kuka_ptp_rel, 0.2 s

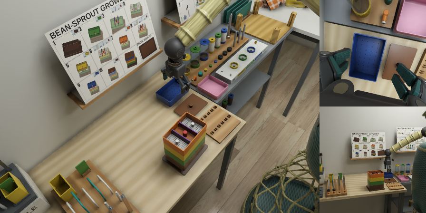R joints 116 26 45 99 -73 -59 -9, 775 -127 892, 3 -7 -100, -92 38 -6, 112. Torso joints 642. Base. Camera 399 642 1767, 34 -54 -77, -89 -45 -8

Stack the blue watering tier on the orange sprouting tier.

PTP_REL {A1 -1.93, A2 0.60, A3 0.18, A4 -2.08, A5 -0.91, A6 -0.44, A7 -4.85}
SET_torso({t1 -1.2})
